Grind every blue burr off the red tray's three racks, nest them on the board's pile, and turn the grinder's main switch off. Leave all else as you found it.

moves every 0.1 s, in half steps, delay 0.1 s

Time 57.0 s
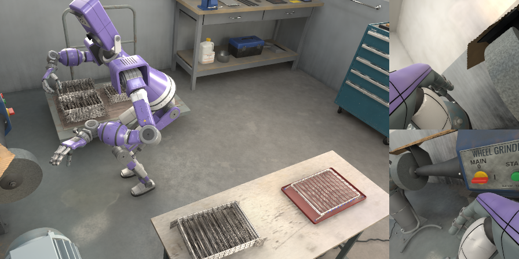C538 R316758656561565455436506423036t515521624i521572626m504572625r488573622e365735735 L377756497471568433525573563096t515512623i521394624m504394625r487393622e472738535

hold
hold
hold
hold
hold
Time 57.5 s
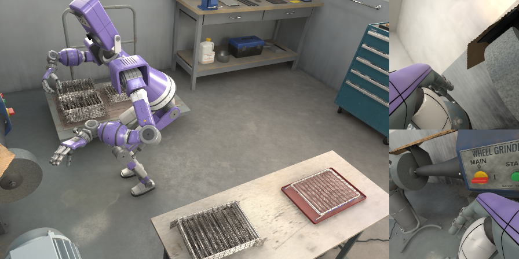C538 R316758656561565455436506423036t515521624i521572626m504572625r488573622e365735735 L377756497471568433525573563096t515512623i521394624m504394625r487393622e472738535

hold
hold
hold
hold
hold
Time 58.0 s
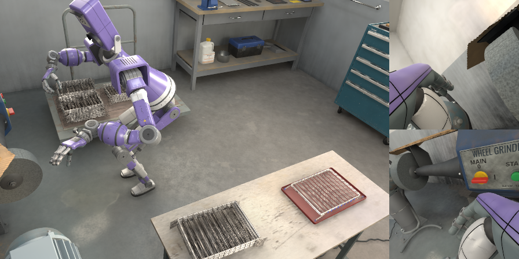C538 R316758656561565455436506423036t515521624i521572626m504572625r488573622e365735735 L377756497471568433525573563096t515512623i521394624m504394625r487393622e472738535

hold
hold
hold
hold
hold
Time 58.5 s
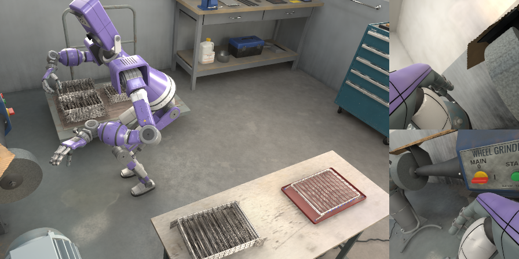C538 R316758656561565455436506423036t515521624i521572626m504572625r488573622e365735735 L377756497471568433525573563096t515512623i521394624m504394625r487393622e472738535

hold
hold
hold
hold
hold
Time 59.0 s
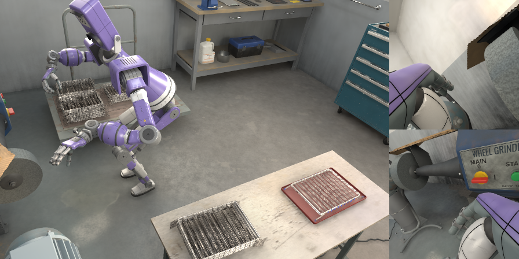C538 R316758656561565455436506423036t515521624i521572626m504572625r488573622e365735735 L377756497471568433525573563096t515512623i521394624m504394625r487393622e472738535

hold
hold
hold
hold
hold
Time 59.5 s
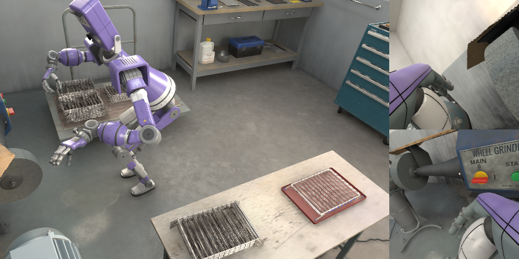C538 R316758656561565455436506423036t515521624i521572626m504572625r488573622e365735735 L377756497471568433525573563096t515512623i521394624m504394625r487393622e472738535

hold
hold
hold
hold
hold
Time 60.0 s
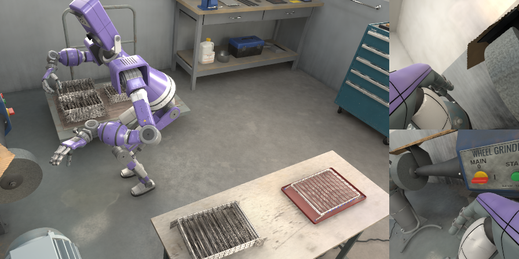C538 R316758656561565455436506423036t515521624i521572626m504572625r488573622e365735735 L377756497471568433525573563096t515512623i521394624m504394625r487393622e472738535

hold
hold
hold
hold
hold
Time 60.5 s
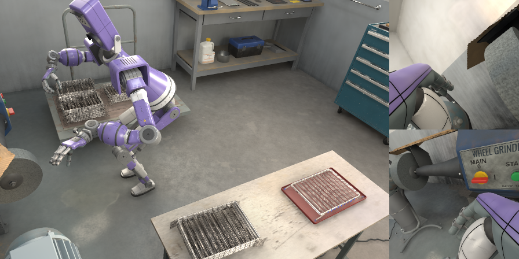C538 R316758656561565455436506423036t515521624i521572626m504572625r488573622e365735735 L377756497471568433525573563096t515512623i521394624m504394625r487393622e472738535

hold
hold
hold
hold
hold
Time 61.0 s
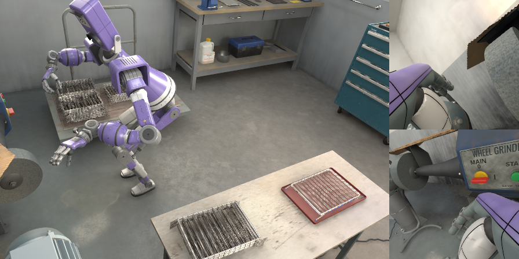C538 R316758656561565455436506423036t515521624i521572626m504572625r488573622e365735735 L377756497471568433525573563096t515512623i521394624m504394625r487393622e472738535

hold
hold
hold
hold
hold
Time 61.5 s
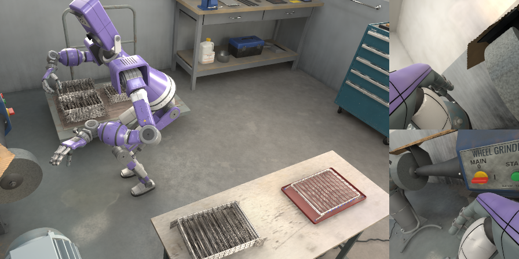C538 R316758656561565455436506423036t515521624i521572626m504572625r488573622e365735735 L377756497471568433525573563096t515512623i521394624m504394625r487393622e472738535

hold
hold
hold
hold
hold
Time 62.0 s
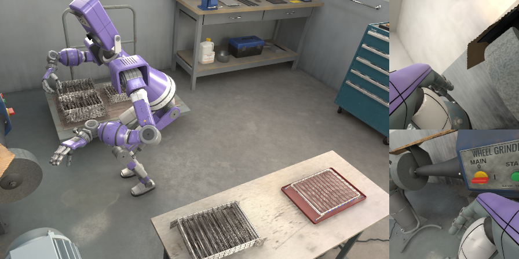C538 R316758656561565455436506423036t515521624i521572626m504572625r488573622e365735735 L377756497471568433525573563096t515512623i521394624m504394625r487393622e472738535

hold
hold
hold
hold
hold
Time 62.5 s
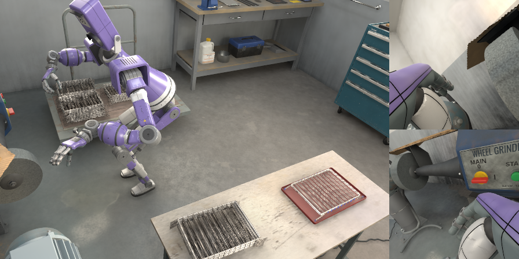C538 R316758656561565455436506423036t515521624i521572626m504572625r488573622e365735735 L377756497471568433525573563096t515512623i521394624m504394625r487393622e472738535

hold
hold
hold
hold
hold
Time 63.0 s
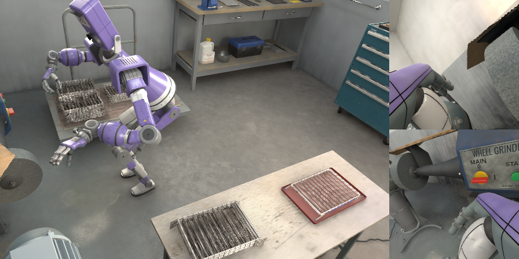C538 R316758656561565455436506423036t515521624i521572626m504572625r488573622e365735735 L377756497471568433525573563096t515512623i521394624m504394625r487393622e472738535

hold
hold
hold
hold
hold
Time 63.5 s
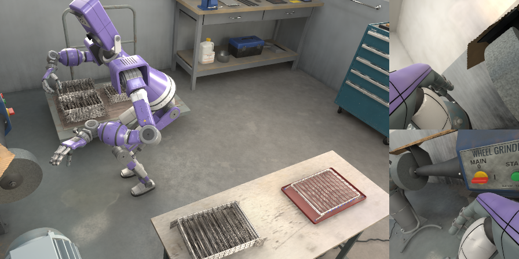C538 R316758656561565455436506423036t515521624i521572626m504572625r488573622e365735735 L377756497471568433525573563096t515512623i521394624m504394625r487393622e472738535

hold
hold
hold
hold
hold
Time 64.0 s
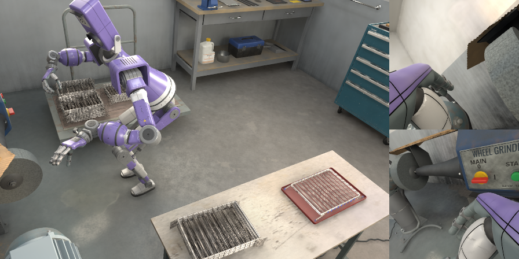C538 R316758656561565455436506423036t515521624i521572626m504572625r488573622e365735735 L377756497471568433525573563096t515512623i521394624m504394625r487393622e472738535

hold
hold
hold
hold
hold
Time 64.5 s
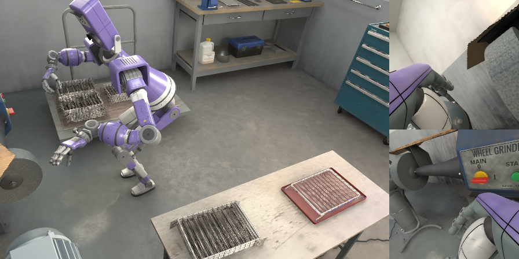C538 R316758656561565455436506423036t515521624i521572626m504572625r488573622e365735735 L377756497471568433525573563096t515512623i521394624m504394625r487393622e472738535

hold
hold
hold
hold
hold
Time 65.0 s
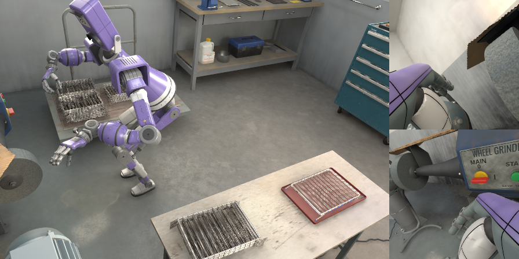C538 R316758656561565455436506423036t515521624i521572626m504572625r488573622e365735735 L377756497471568433525573563096t515512623i521394624m504394625r487393622e472738535

hold
hold
hold
hold
hold
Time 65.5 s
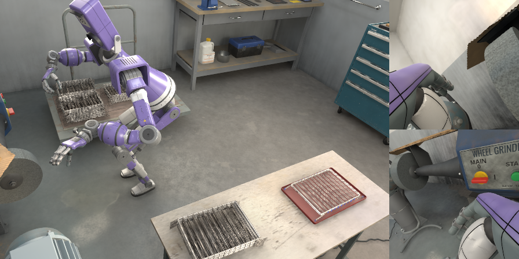C538 R316758656561565455436506423036t515521624i521572626m504572625r488573622e365735735 L377756497471568433525573563096t515512623i521394624m504394625r487393622e472738535

hold
hold
hold
hold
hold
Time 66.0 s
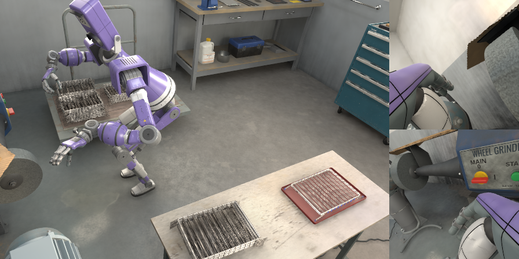C538 R316758656561565455436506423036t515521624i521572626m504572625r488573622e365735735 L377756497471568433525573563096t515512623i521394624m504394625r487393622e472738535

hold
hold
hold
hold
hold
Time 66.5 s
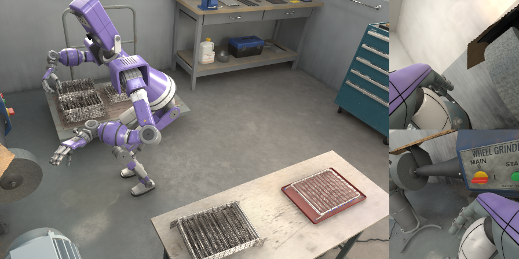C538 R316758656561565455436506423036t515521624i521572626m504572625r488573622e365735735 L377756497471568433525573563096t515512623i521394624m504394625r487393622e472738535

hold
hold
hold
B500500501
B499502505
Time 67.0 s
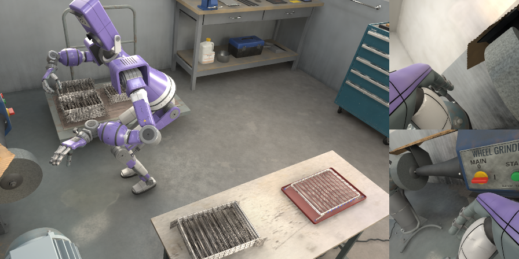C538 R316758656561565455436506423036t515521624i521572626m504572625r488573622e365735735 L377756497471568433525573563096t515512623i521394624m504394625r487393622e472738535

B498505512
B497510520
B495513529
B494517537
B493520544
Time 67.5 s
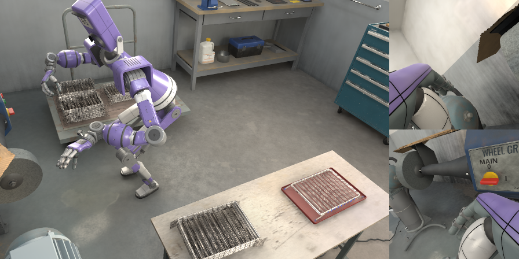C538 R318759647563565458441506420036t515521624i521572626m504572625r488573622e363735728 L388756492475568431522573565096t515512623i521394624m504394625r487393622e481738534

B492523551
B490526558
B489528563
B488530568
B487533574
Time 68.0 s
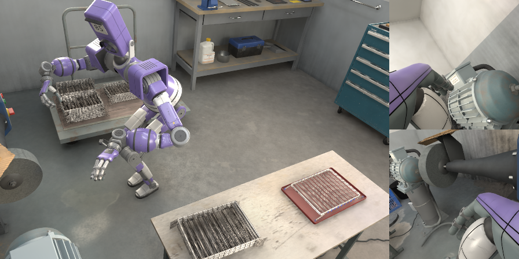C538 R329758621569565469455506411036t515521624i521572626m504572625r488573622e359735705 L423756479486568428511573567096t515512623i521394624m504394625r487393622e512738537

B486535578
B485537583
B484538586
R502498501500500500500 B484538586
R501500502 B485538586
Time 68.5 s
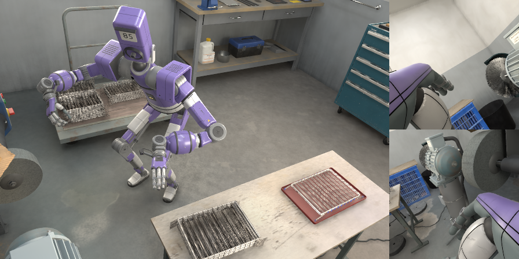C538 R360758578575565492484506401036t515521624i521572626m504572625r488573622e362734670 L492756471509568428490573568096t515512623i521394624m504394625r487393622e556738552

B485538587
B484539588
R500498500500500500500 B484538586
B485537584
B485536581
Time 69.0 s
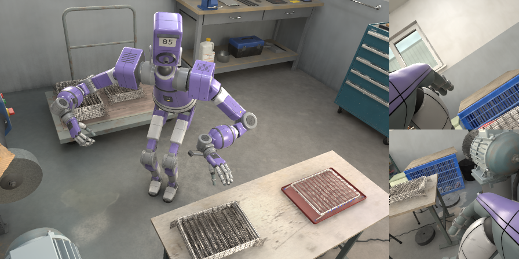C538 R403758546574565516516506401036t515521624i521572626m504572625r488573622e377734634 L562756485531568434469573561096t515512623i521394624m504394625r487393622e598738581

R500502500 B486535580
B486534576
B488532571
B489529565
B490526559
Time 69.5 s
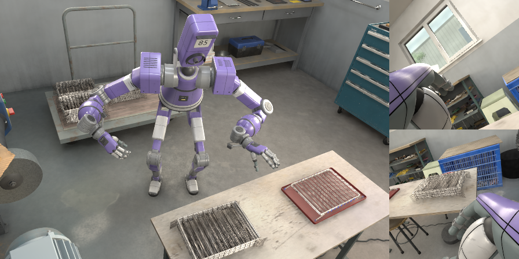C538 R444758531568565534540506409036t515521624i521572626m504572625r488573622e399734607 L613756512546568444455573552096t515512623i521394624m504394625r487393622e626738618

B491523553
B492520546
B494517537
B495514531
B497510522
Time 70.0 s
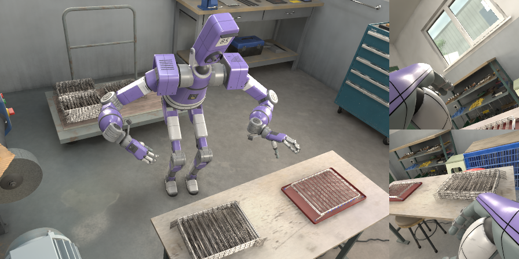C538 R479758526560565547558506419036t515521624i521572626m504572625r488573622e416734593 L648756543557568454445573541096t515512623i521394624m504394625r487393622e638738645

B498507515
hold
hold
hold
hold
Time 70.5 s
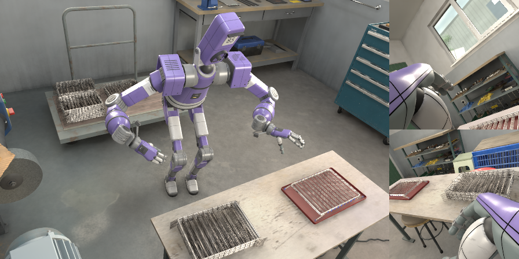C538 R487758526557565550561506421036t515521624i521572626m504572625r488573622e421734590 L655756551559568457444573539096t515512623i521394624m504394625r487393622e640738652

hold
hold
hold
hold
hold
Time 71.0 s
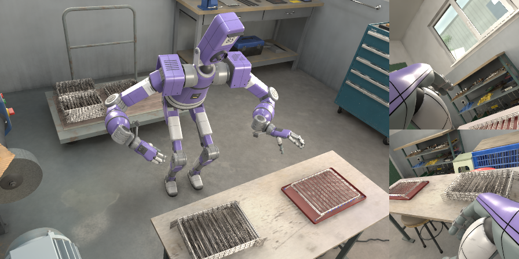C538 R487758526558565550561506421036t515521624i521572626m504572625r488573622e421734591 L655756550559568457444573539096t515512623i521394624m504394625r487393622e640738652

hold
hold
hold
hold
hold
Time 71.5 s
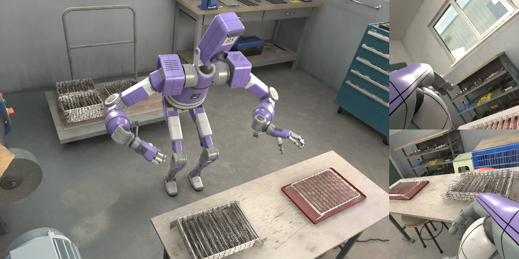C538 R487758526558565550561506421036t515521624i521572626m504572625r488573622e421734591 L655756550559568457444573539096t515512623i521394624m504394625r487393622e640738652

hold
hold
hold
hold
hold
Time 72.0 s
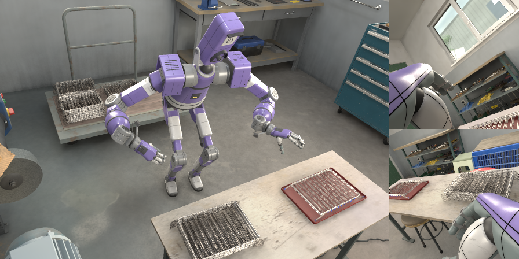C538 R487758526558565550561506421036t515521624i521572626m504572625r488573622e421734591 L655756551559568457444573539096t515512623i521394624m504394625r487393622e640738652

hold
hold
hold
hold
hold
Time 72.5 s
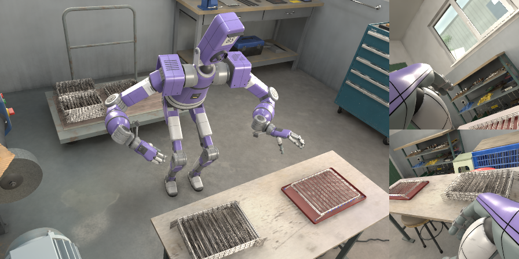C538 R487758526558565550561506421036t515521624i521572626m504572625r488573622e421734591 L655756551559568457444573539096t515512623i521394624m504394625r487393622e640738652

hold
hold
hold
hold
hold
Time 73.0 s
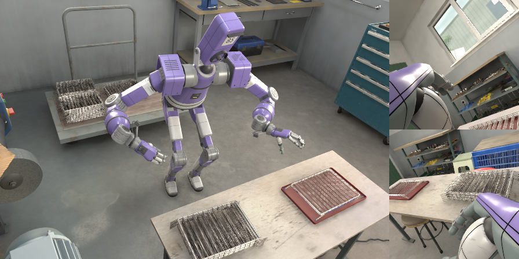C538 R487758526558565550561506421036t515521624i521572626m504572625r488573622e421734591 L655756551559568457444573539096t515512623i521394624m504394625r487393622e640738652

hold
hold
hold
hold
hold
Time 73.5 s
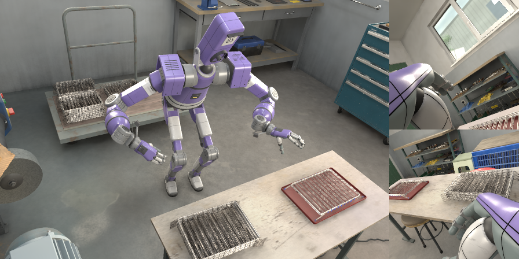C538 R487758526558565550561506421036t515521624i521572626m504572625r488573622e421734591 L655756551559568457444573539096t515512623i521394624m504394625r487393622e640738652

hold
hold
hold
hold
hold
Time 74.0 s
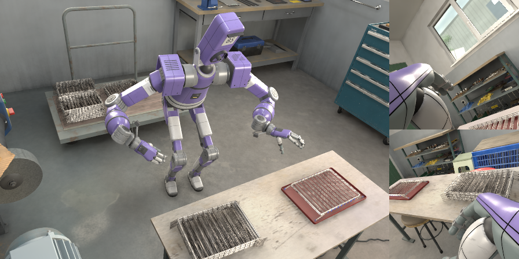C538 R487758526558565550561506421036t515521624i521572626m504572625r488573622e421734591 L655756551559568457444573539096t515512623i521394624m504394625r487393622e640738652

hold
hold
hold
hold
hold
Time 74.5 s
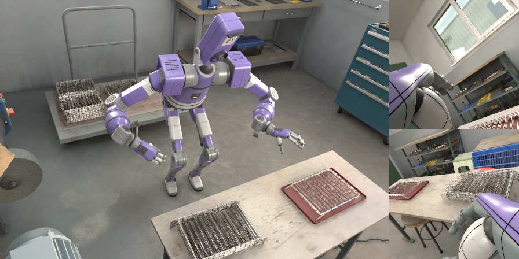C538 R487758526558565550561506421036t515521624i521572626m504572625r488573622e421734591 L655756551559568457444573539096t515512623i521394624m504394625r487393622e640738652

hold
hold
hold
hold
hold
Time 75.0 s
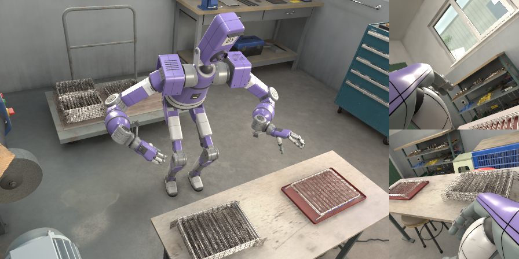C538 R487758526558565550561506421036t515521624i521572626m504572625r488573622e421734591 L655756551559568457444573539096t515512623i521394624m504394625r487393622e640738652

hold
hold
hold
hold
hold
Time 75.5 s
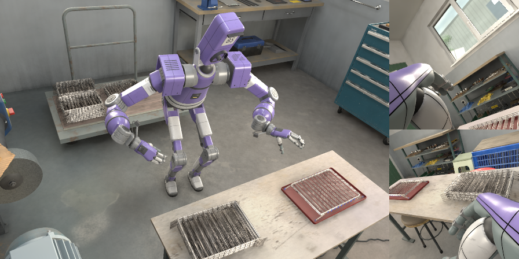C538 R487758526558565550561506421036t515521624i521572626m504572625r488573622e421734591 L655756551559568457444573539096t515512623i521394624m504394625r487393622e640738652

hold
hold
hold
hold
hold
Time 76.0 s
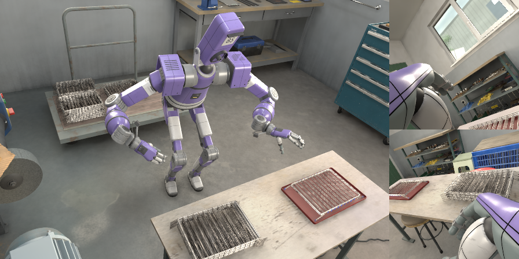C538 R487758526558565550561506421036t515521624i521572626m504572625r488573622e421734591 L655756551559568457444573539096t515512623i521394624m504394625r487393622e640738652

hold
hold
hold
hold
hold
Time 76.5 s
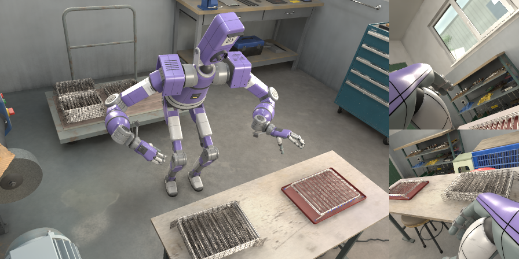C538 R487758526558565550561506421036t515521624i521572626m504572625r488573622e421734591 L655756551559568457444573539096t515512623i521394624m504394625r487393622e640738652

hold
hold
hold
hold
hold
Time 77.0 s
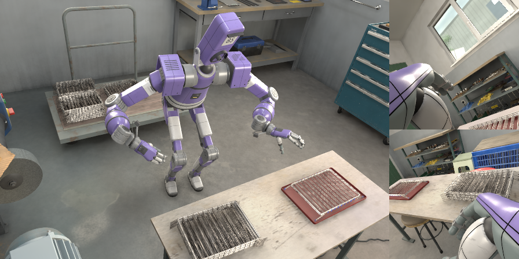C538 R487758526558565550561506421036t515521624i521572626m504572625r488573622e421734591 L655756551559568457444573539096t515512623i521394624m504394625r487393622e640738652

hold
hold
hold
hold
hold
